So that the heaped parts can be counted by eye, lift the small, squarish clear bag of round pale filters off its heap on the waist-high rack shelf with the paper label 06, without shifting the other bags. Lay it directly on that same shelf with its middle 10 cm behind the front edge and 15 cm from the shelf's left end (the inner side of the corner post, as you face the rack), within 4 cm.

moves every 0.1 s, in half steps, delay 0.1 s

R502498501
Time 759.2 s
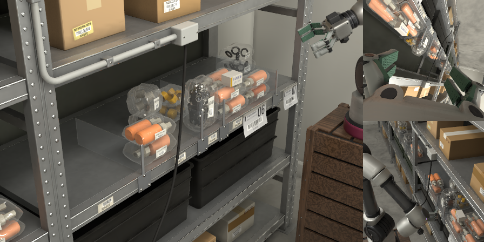C527 R603657694413548490517512402112

R500498500501500498500
R496496500504498498500
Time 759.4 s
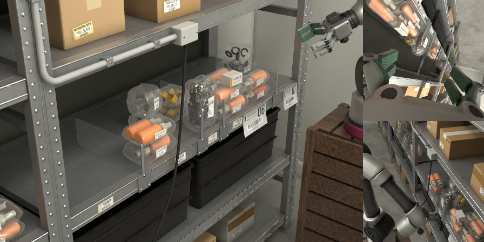C527 R603657695413548490517512402112

R489496498508494495500
R483494496513492491500
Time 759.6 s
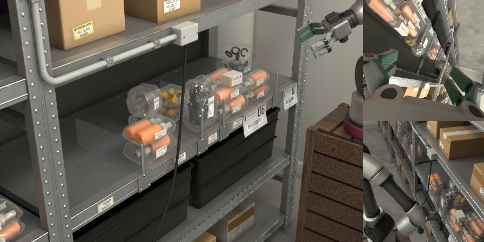C527 R602657694414549490518513403112

R473494495517490487500
R465494492522486483500
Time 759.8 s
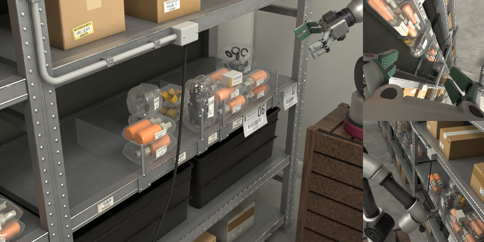C527 R600657694416553490522517404112

R458494492528484482500
R454492490531482482500
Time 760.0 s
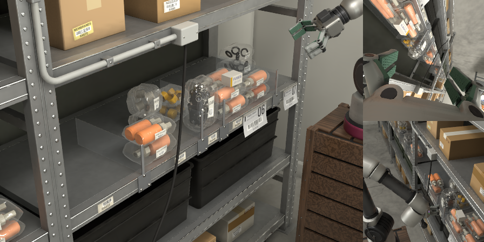C527 R596657693420559490528523407112

R451490488532482483500
R451490488534482484500
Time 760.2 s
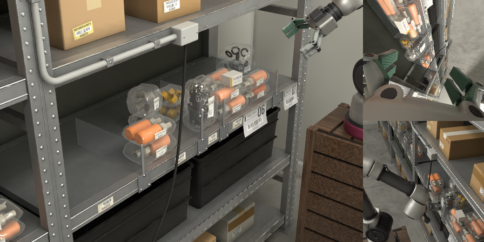C527 R590656692424565492536530412112

R450492489536480488500
R450492489535480489500
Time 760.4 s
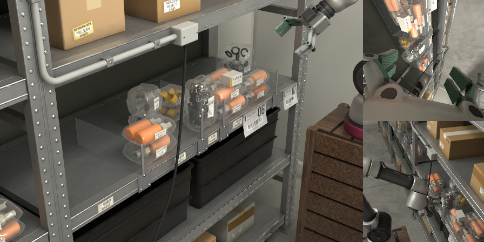C527 R585656691429570495544538418112

R450494489534480491500
R450494489535478494500
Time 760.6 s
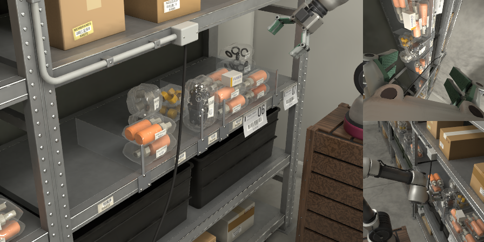C527 R580655690432573498551545427112

R450496489535478494500
R449498491535478494500
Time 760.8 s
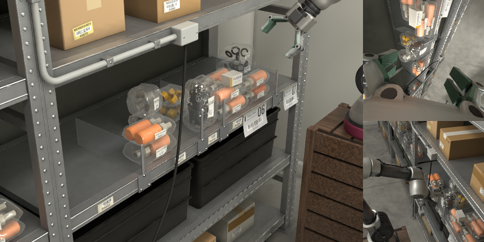C527 R574655689434575501558552437112

R449500491535476494500
R449502491534476495500
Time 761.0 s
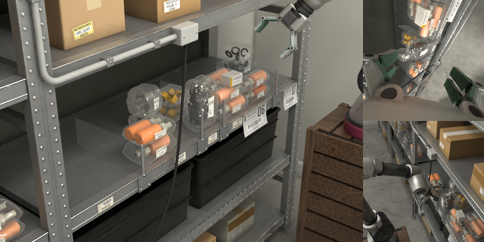C527 R569655688436577505564557448112

R452502491532474494500
R453504489532474494500
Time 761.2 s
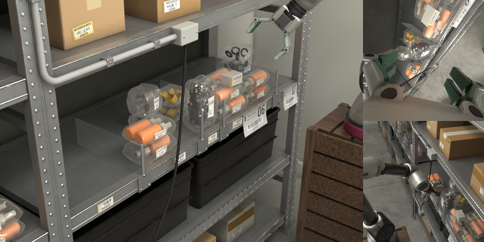C527 R563655686437577508569561461112

R453504489531474492500
R451506488531474492500
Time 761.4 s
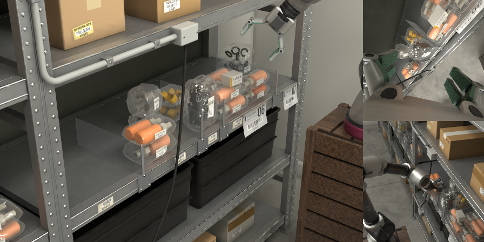C527 R558656685439578511574562474112

R451506488531474492500
R451508488531474492500
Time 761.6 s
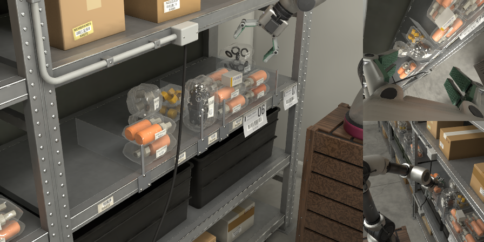C527 R553657684441579514578561488112

R454510487531476492500
R453514489531476489500
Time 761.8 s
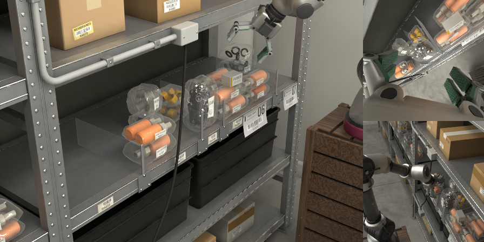C527 R548658682442580517581558502112

R453516489531476489500
R450516489533476490500
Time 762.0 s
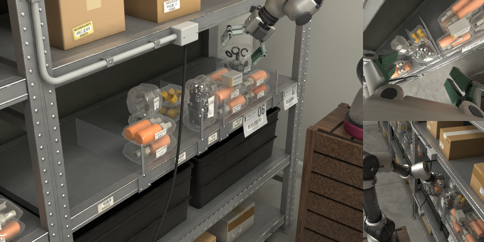C527 R543659681444580521583554514112

R451518488533476490500
R449518487533476490500
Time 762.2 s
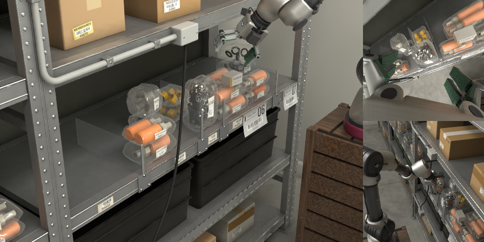C527 R537662680446580525584548527112

R446520487531476492500
R444520488533476493500
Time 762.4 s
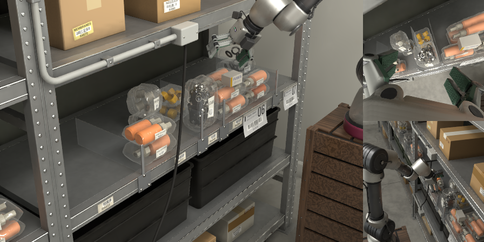C527 R532664678447579530583540539112

R441524489535478494500
R439524487534478495500
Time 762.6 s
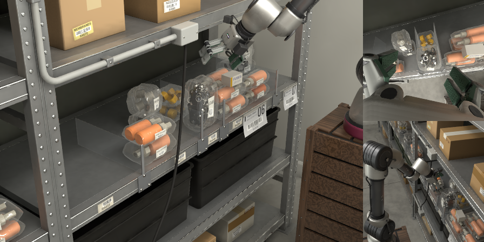C527 R526667677447577535580532550112

R438526489533476497500
R438528489534476498500
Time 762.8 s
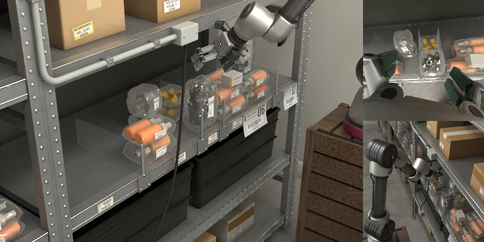C527 R519670675446574540577524559112

R434528491533476500500
R432524492533474500500
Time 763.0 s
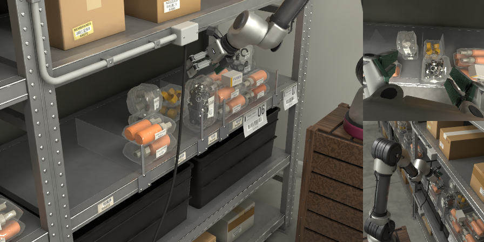C527 R513673674444570544572516568112

R428518497532474501500
R425514502528474504500
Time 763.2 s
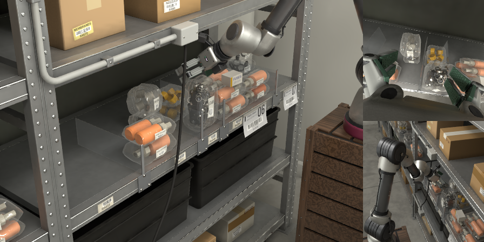C527 R506676674440565546565507575112

R426510508526476504500
R435506513520480506500
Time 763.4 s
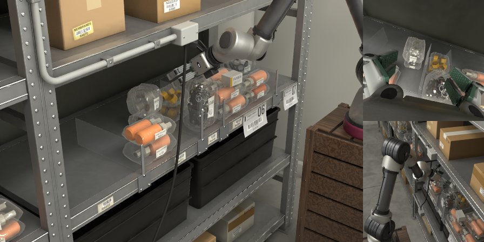C527 R498678674435560547559500581112

R450502511514486504500
R469500511508492503500
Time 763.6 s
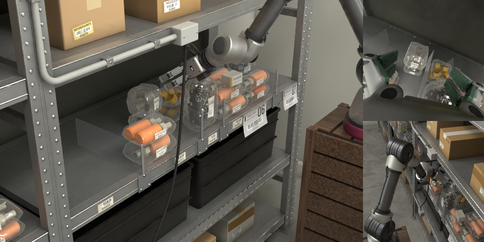C527 R491679675432556547553495584112

R484498506505496503500
R495498504
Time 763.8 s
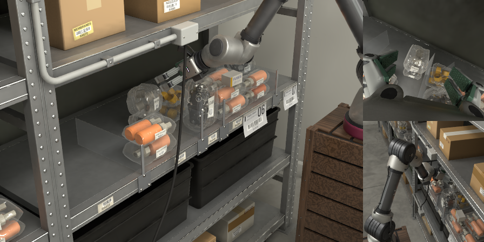C527 R488679676431555546552493585112

hold
hold
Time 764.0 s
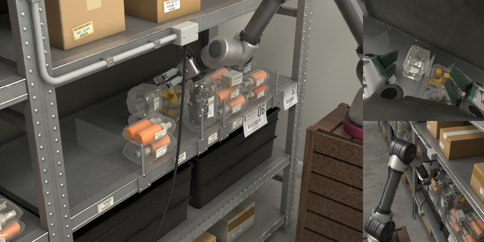C527 R488680676430554546551493586112

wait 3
R504492500
hold
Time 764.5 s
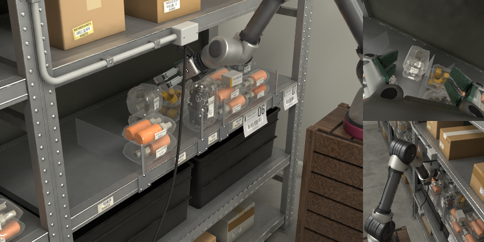C527 R488680676430554546551493586112

R504492500
R503496502
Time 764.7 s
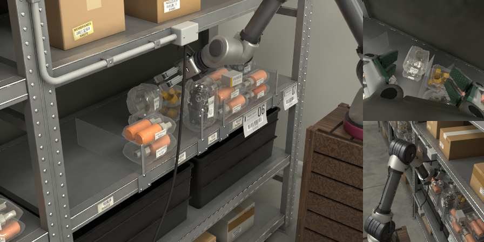C527 R488679676430554546551493586112

hold
hold
R498498503498498499500
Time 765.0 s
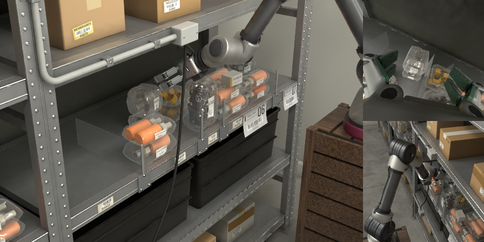C527 R488679676430554546551493586112

R490502505498496499500
R475506513497494501500
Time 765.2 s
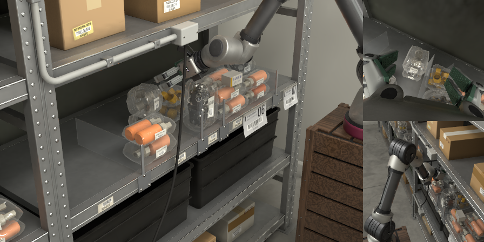C527 R488679676430554546551493586112

R465514518496492502500
R454528520496490502500
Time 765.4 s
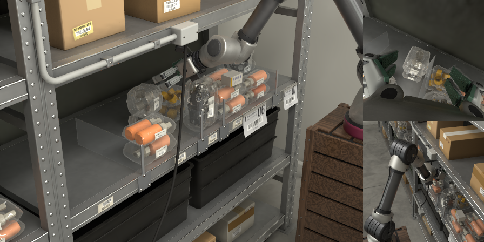C527 R486680677429555544549494587112

R449546517496490500500
R453556510495496497500
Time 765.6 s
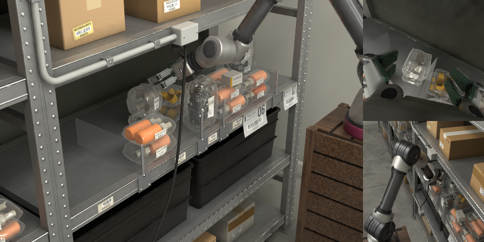C527 R481683680427555541547495588112

R462558507493502493500
R476548504489506491500
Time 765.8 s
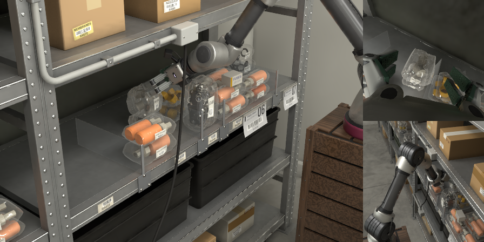C527 R475689681427556539545496589112

R488536504489508488500
R494522506490508489500
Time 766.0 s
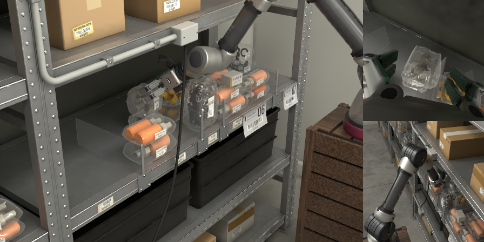C527 R472695681430560539547498588112

R497518505492506490500
R497514505493504493500
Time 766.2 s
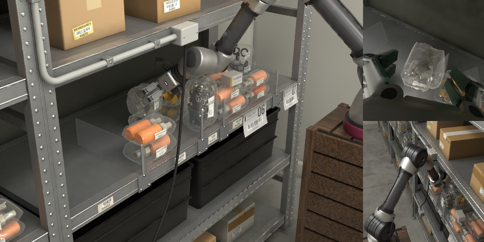C527 R471697682434564538549499587112

R498512503
R499504502498500499500
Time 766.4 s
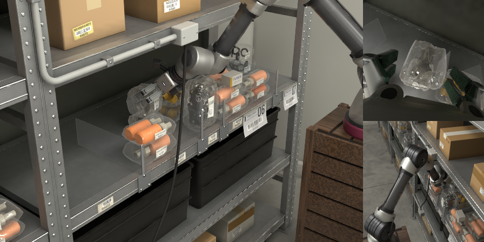C527 R471699682436567538550500586112

hold
hold
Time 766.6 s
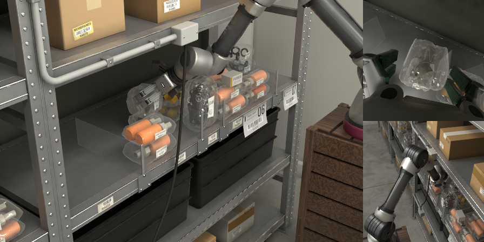C527 R470701683436568537551500586112

R504496500500500500460
R502496501500500500460
R502496501500500500460
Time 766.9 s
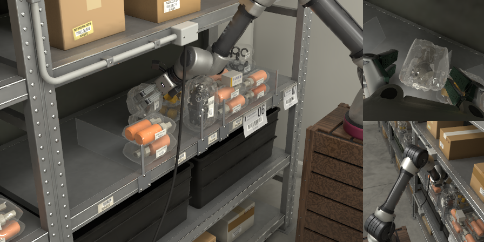C527 R470700683436568537551500586112

hold
hold
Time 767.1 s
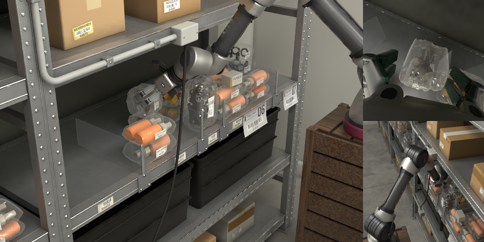C527 R470700683437568537550500586112

R504496500500500500460
R504496500500500500460
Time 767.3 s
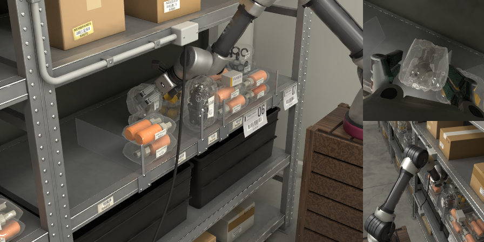C527 R470700683437568537550500586092

R503496499500500500490
R503496499500500500490
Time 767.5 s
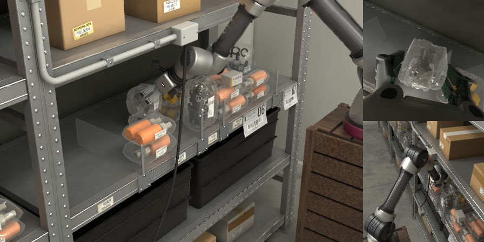C527 R470700683437568537550500586091

R503490499502500501490
R504482500502500504500
R507470500506500509500
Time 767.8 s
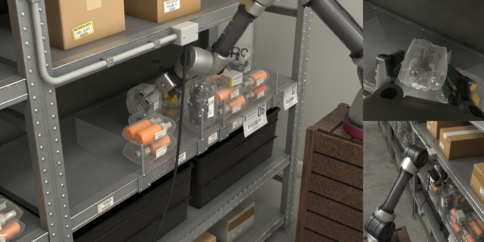C527 R471700683436567537550500586091

R513462499509500513500
R518460495510502514500
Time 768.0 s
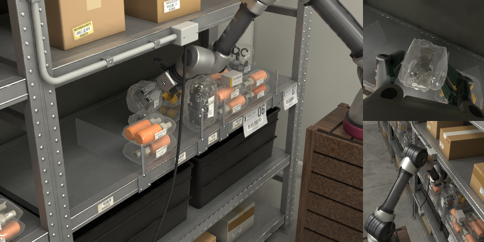C527 R471697683434564539551499586091

R521464492509502513500
R519474493508500510500
